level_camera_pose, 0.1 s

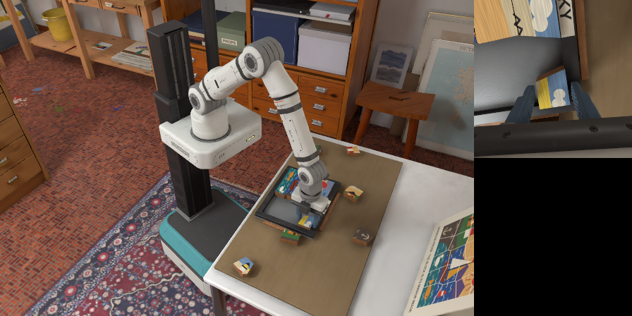R 197 1033 875, 1 100 1, 82 0 -57, 49. Base. Camera 1078, -3 65 76, 100 4 0
R549758469501600501582500443049 B500500500

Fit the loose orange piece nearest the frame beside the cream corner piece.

R549755469
